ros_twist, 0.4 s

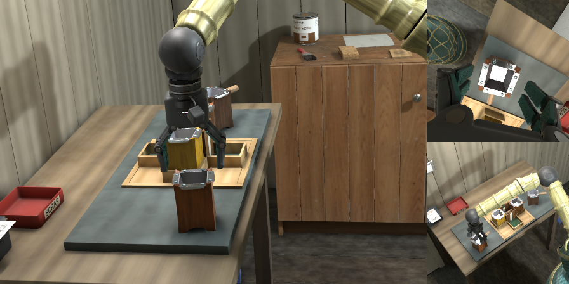R 729 -23 159, 0 0 -100, 99 -12 0, 98. Camera 776 1277 727, -7 -92 -38, -99 10 -8

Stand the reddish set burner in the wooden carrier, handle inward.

twist: {linear: {x: 0.000, y: -0.001, z: -0.108}, angular: {x: 0.00, y: 0.00, z: 0.00}}
gripper: {position: 0.098}
